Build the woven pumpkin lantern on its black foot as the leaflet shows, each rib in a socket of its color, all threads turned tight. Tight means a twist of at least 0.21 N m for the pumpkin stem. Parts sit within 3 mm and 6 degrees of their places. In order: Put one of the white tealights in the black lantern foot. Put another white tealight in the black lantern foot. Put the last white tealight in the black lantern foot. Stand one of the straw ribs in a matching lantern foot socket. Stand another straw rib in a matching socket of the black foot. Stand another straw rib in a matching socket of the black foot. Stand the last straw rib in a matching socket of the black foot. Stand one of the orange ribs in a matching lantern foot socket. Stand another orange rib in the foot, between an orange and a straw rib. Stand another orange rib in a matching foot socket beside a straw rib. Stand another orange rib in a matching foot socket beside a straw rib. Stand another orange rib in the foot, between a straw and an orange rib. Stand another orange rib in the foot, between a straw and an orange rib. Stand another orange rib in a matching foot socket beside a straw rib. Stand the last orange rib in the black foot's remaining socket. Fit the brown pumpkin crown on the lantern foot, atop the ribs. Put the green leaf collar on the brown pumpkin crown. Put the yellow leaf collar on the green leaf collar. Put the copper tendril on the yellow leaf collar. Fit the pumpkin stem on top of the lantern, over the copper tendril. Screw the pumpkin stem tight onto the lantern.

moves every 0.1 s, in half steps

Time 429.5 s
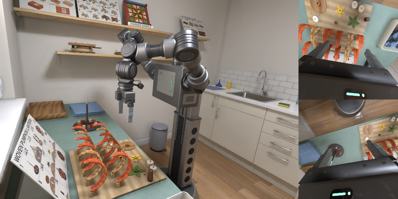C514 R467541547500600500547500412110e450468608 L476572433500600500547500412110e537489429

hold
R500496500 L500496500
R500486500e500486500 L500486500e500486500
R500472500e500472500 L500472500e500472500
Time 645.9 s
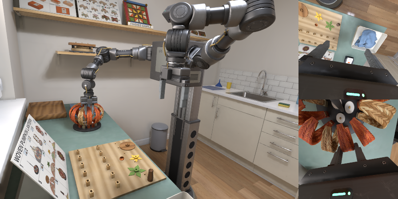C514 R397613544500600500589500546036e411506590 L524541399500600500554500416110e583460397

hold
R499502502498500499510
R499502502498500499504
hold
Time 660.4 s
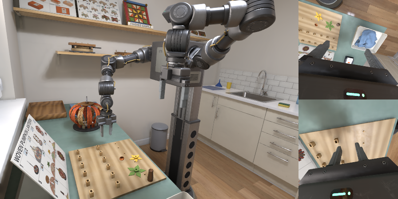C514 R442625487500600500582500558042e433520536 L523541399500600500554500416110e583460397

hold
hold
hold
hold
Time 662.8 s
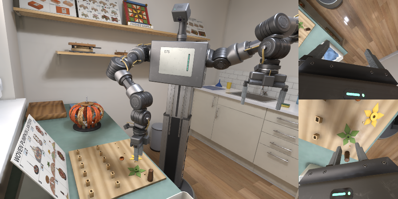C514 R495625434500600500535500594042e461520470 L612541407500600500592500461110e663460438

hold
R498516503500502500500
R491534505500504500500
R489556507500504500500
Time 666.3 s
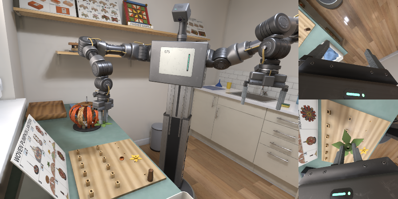C514 R440594468500600499552501586024e409495507 L612541407500600500592500461110e663460438

R392442570503510500500
R392444570500510500500
R393444569500508500500e464468614
R397446567502508501500e474470604
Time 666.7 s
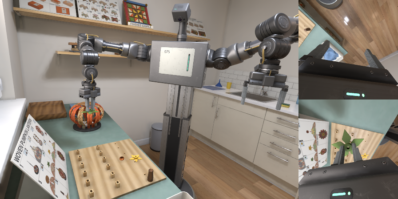C514 R418582482500600500557500582024e398488531 L612541407500600500592500461110e663460438

R406450561502508501500e482476595
R426462549502506501500
R448472533502504501500
R472486516
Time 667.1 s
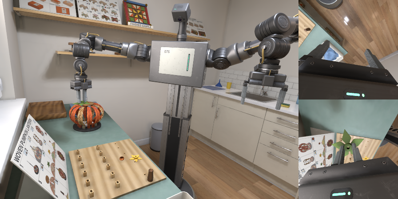C514 R405575491500600500560500580024e396485547 L612541407500600500592500461110e663460438

R489494504500502500500
hold
hold
hold
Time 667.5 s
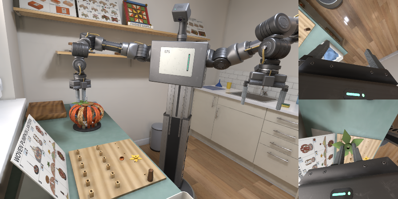C514 R403574491500600500561500579024e395485548 L612541407500600500592500461110e663460438

R502500501 B500500491
B500500476
R499500502 L497500500 B500500458
L494498501 B500500444
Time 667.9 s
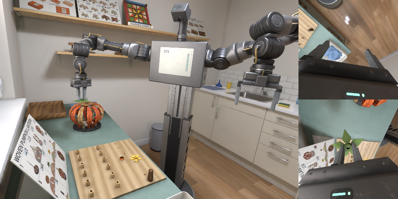C514 R400574504500600500567500574024e396485557 L601542402500600500588500453110e656460432

R495502506 B500500434
L494498501 B500500429
B500500428
L502500501 B500500434
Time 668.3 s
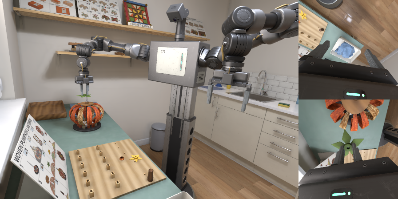C514 R393575537500600500580500559024e401485589 L569541397500600500577500437110e630460414

B500500444
B500500457
B500500474
R501498496 L504500498
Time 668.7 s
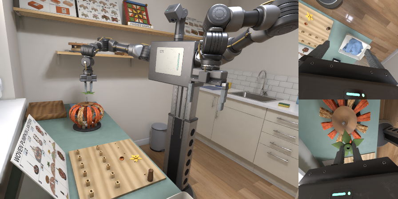C514 R393575554500600500586500550024e407485609 L553541396500600500570500429110e612460406

R501498493 L507500498
R502498494
hold
L499500502
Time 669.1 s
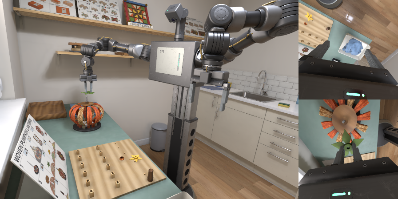C514 R393574553500600500586500551024e407485608 L554541396500600500570500429110e613460406

hold
hold
hold
hold
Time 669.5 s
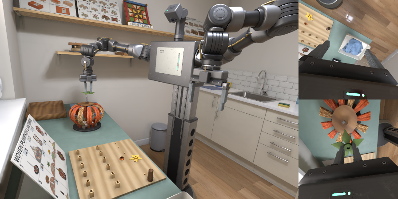C514 R393574553500600500586500551024e407485608 L554541396500600500570500429110e613460406

hold
hold
hold
hold
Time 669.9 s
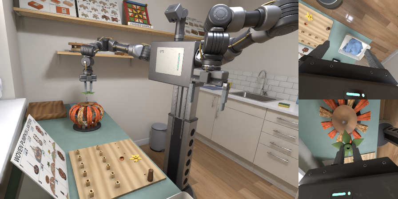C514 R393574553500600500586500551024e407485608 L554541396500600500570500429110e613460406

hold
R488506521
R477514543
R465522564
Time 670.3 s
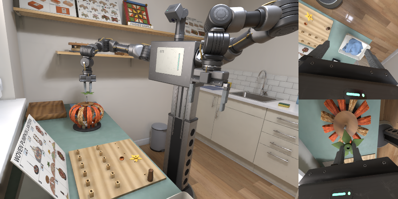C514 R390576558500600500586500551024e408486611 L554541396500600500570500429110e613460406

R463524567
R472528552
R487528523
R497524508
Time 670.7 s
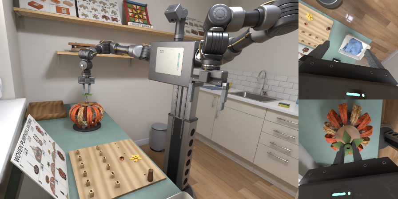C514 R385581567500600500586500550024e410490618 L554541397500600500570500429110e613460406

R499514502
hold
hold
hold
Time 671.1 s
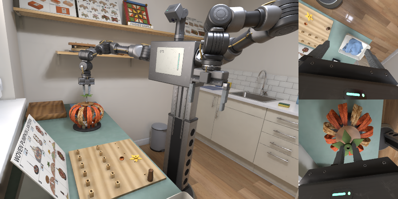C514 R385583567500600500586500551024e410491618 L554541396500600500570500429110e613460406

R500500500
hold
R501502498
R500504500503502500500
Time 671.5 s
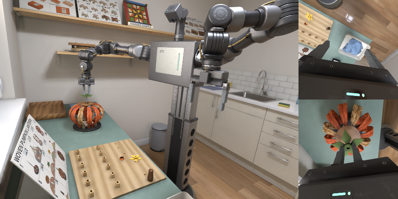C514 R385583567500600500586500550024e410491618 L554541396500600500570500429110e613460406

R500506500
R500508500
R500510500
R500508500
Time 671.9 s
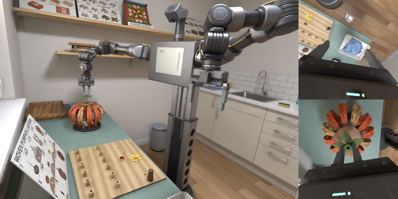C514 R385585567500600501587499550024e409491616 L554541396500600500570500429110e613460406

R500504500
hold
hold
R502518501
R502534501
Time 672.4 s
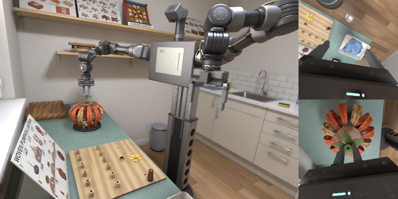C514 R385586567500600501587499550024e409492616 L554541396500600500570500429110e613460406

R500544500
R498542499
R500534500
R500522500
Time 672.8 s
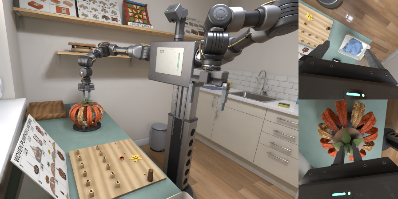C514 R385595567500600501587499550024e408496614 L554541396500600500570500429110e613460406

R502512501
hold
hold
hold
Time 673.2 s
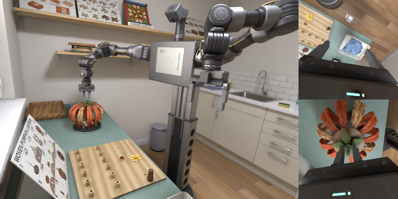C514 R385596567500600501587500550024e408496614 L554541396500600500570500429110e613460406

R500502500498500499510
hold
hold
hold
